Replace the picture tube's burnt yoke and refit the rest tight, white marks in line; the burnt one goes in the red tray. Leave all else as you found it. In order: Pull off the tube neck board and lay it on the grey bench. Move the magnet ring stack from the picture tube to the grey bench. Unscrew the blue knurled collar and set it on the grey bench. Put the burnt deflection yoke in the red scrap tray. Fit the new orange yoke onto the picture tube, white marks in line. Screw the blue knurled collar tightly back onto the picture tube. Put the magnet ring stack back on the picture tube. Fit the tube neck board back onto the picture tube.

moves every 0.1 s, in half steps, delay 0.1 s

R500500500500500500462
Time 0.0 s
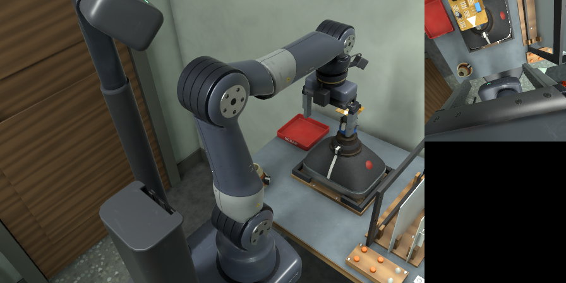C541 R551665441501600500569499427110e488593386

R509498509
R522498527502500501500
R539498547
R552496561
R557494568499498502500
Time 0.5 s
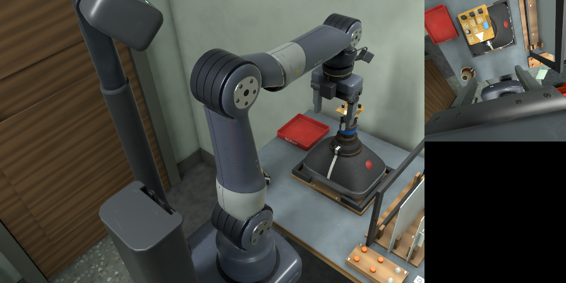C541 R559664450500600501569500427072e497593394

R558494570
R553496563
R540498545
R523498525
hold
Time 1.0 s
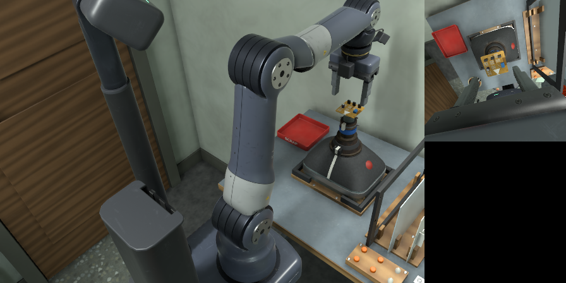C541 R571663464499600500569500428072e510596407

R500498500
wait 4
R499498497
hold
hold
R501502498500500500497
R504518497
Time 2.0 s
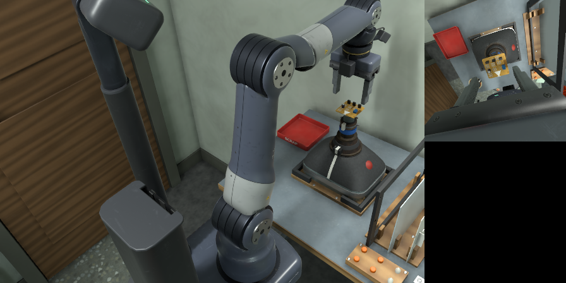C541 R571663465500600500569500428072e510596407

R508538497
R505548498500502500500
R503550499
R500538500
R501522498
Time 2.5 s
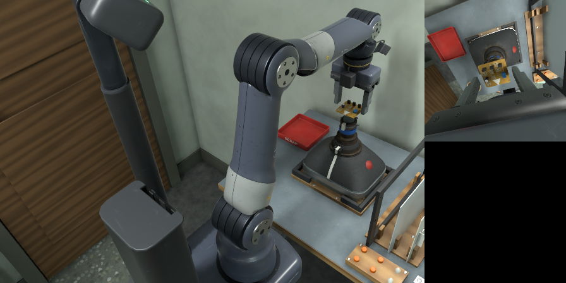C541 R572674464499600500569500427069e512596408

R499510497
hold
hold
R498498499500500500474
hold
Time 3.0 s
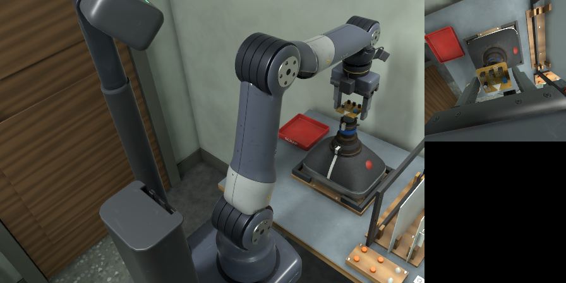C541 R572676464500600500569500427067e512596409

hold
hold
hold
hold
R501492498
R501484498
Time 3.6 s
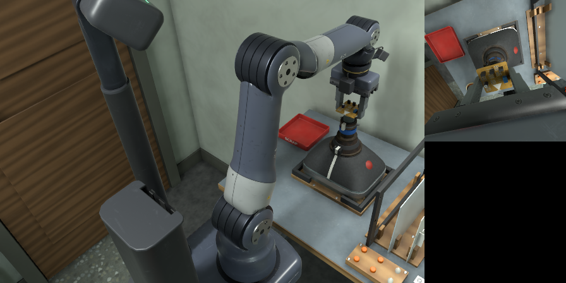C541 R571676464499600500569500427055e512597409

R501476498
R501478498
R501476498
R499474497
R499484497
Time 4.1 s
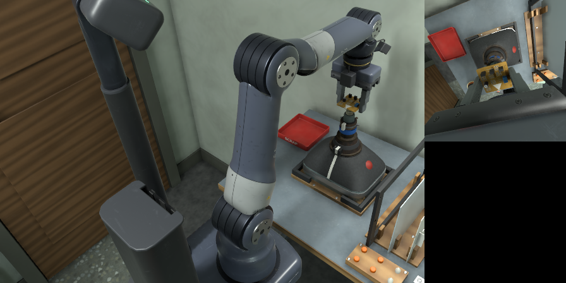C541 R572669464500600500569500427055e511596408

hold
hold
hold
hold
R477492513
R453486530
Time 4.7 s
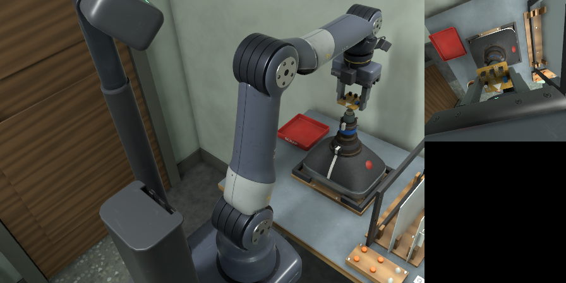C541 R570668465499600500569500427055e510596408

R430494545
R417512552
R418536550
R428558544
R441578537
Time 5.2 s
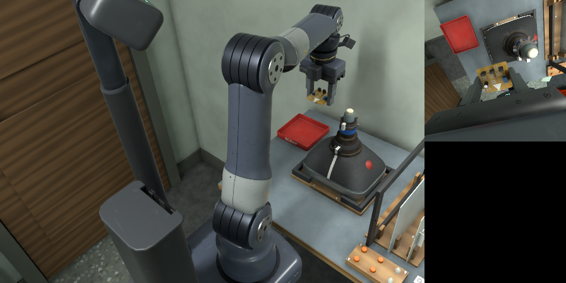C541 R550675479500600500569500427055e505596410

R450588533
R453592530
R453590530
R451594529
R452590527
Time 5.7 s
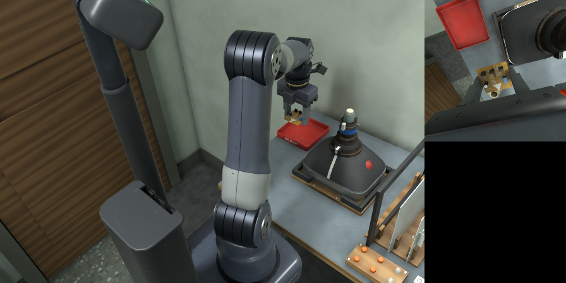C541 R536700488500600500569500427055e506599421

R458592525
R463596524
R471602517
R481602511501500498500
R491592504
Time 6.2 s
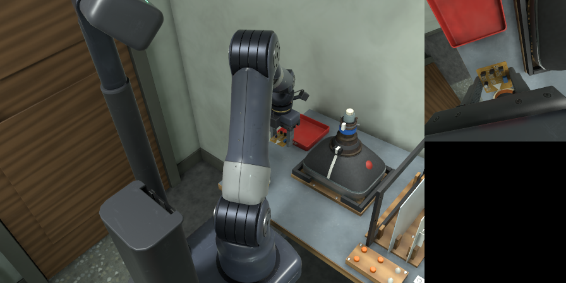C541 R527727494500600500569500427055e508608438

R498572499
R501544498
R501522498
R501510498
R499510497
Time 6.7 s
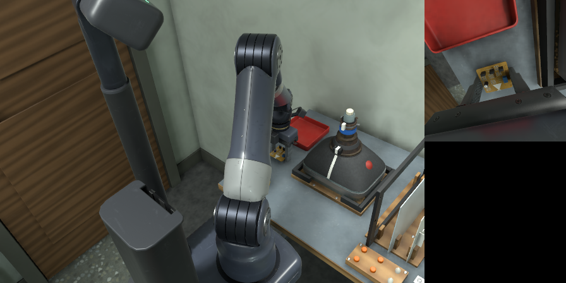C541 R527739494500600500569500428055e511613445

hold
hold
R501498498
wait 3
R501498498500500500515
hold
hold
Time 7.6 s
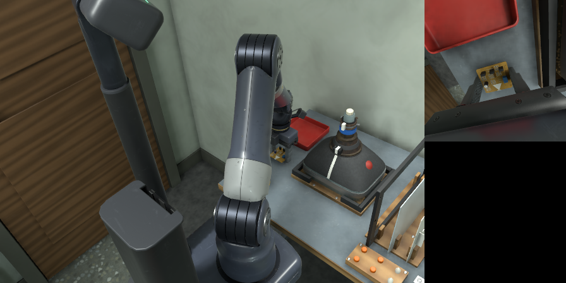C541 R527740494500600500569500428061e511614446

hold
R498498499
R499476497
R501448498500500500488
R506420492
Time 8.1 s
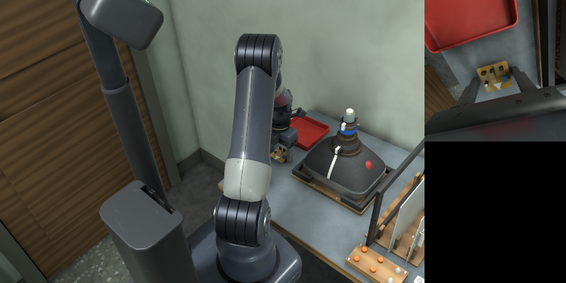C541 R527736494500600500569500428070e510611442

R514400489500498500500
R524394483500494500500
R532396476500492500500
R542400470499490502500
R548404468499490502500
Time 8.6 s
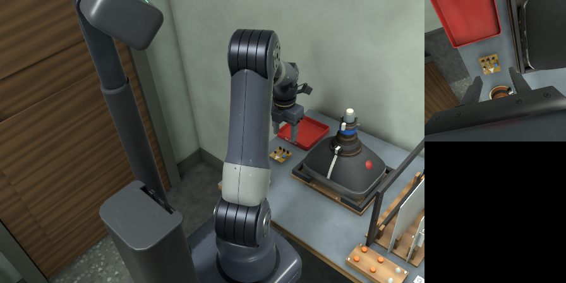C541 R533710490500600500572500431058e507601425

R549406467500492500500
R549406467500492500500
R549406467500492500500
R550406467500492500500
R555414463498492499500
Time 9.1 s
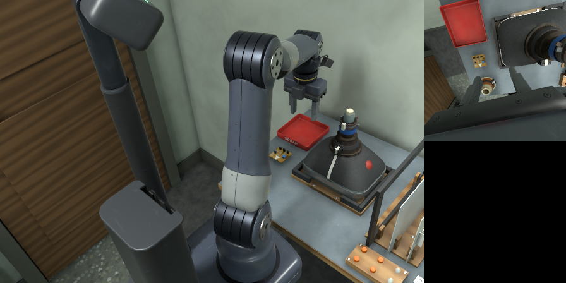C541 R546684481500600501577501437058e506596412

R562420458498490499500
R575442451500490500500
R582472445500492500500
R576508449500492500500
R558538462501492498500
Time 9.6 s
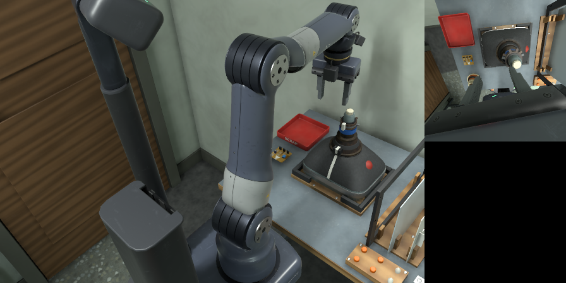C541 R566669468499600500582501443058e510596408

R534556477499494497500
R514560491498496499500
R501548498500496500500
R498530499
R498512499
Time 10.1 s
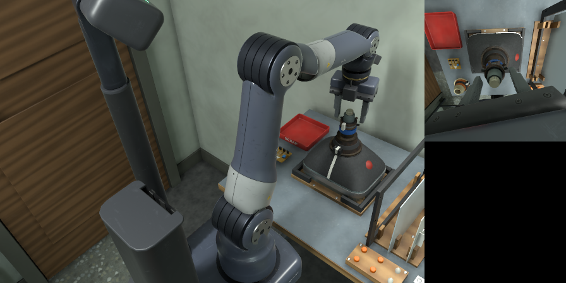C541 R572683464500600500585500448058e513597410

hold
R500500500
R500500500500500500472
hold
R499498497
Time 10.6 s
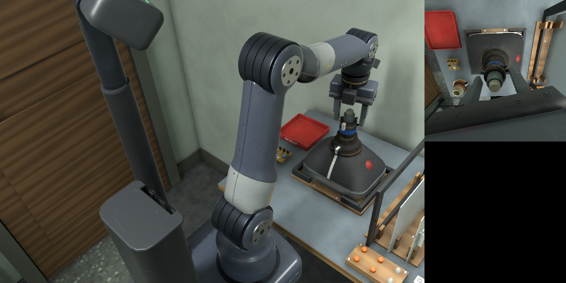C541 R572684465500600500585500448050e514597410

hold
hold
hold
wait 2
R500472500500502500500
R500442500
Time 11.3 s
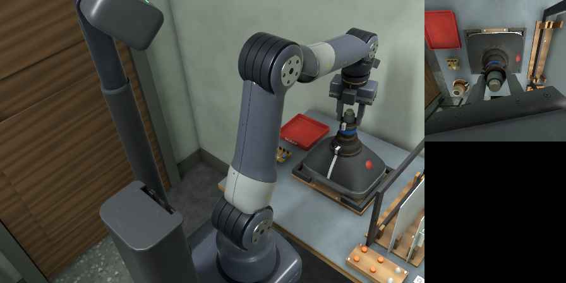C541 R572683464500600500585500448041e513597410

R499424497500504500500
R496424495500504500500
R476438490500504500500
R451458482500504500500
R427486471500504500500
